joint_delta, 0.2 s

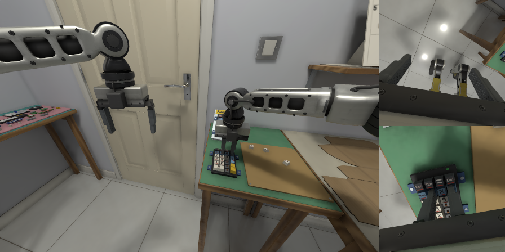R joints 107 29 -110 81 -74 81 62, 514 -149 31, 0 0 -100, -24 -97 0, 22. L joints 122 37 -101 91 115 -97 54, 447 164 172, 0 0 -100, 0 -100 0, 110. Torso joints 260. Base. Camera 131 0 354, 88 0 -48, 0 -100 0

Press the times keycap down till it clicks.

R503500502499502504499508 B500500500
